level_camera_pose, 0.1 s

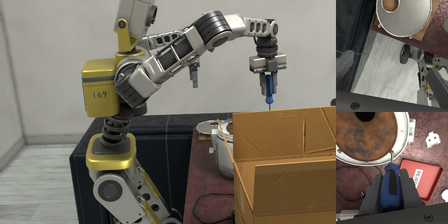R 304 492 1550, 5 100 1, 98 -5 17, 24. L 72 576 2019, 0 100 0, 6 0 -100, 110. Base. Camera 817, -2 33 94, 100 7 0
R576623637505600501598495517024 L518644755500600500506500400110 B500500500

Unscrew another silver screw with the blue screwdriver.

R577625638501600500591499542000
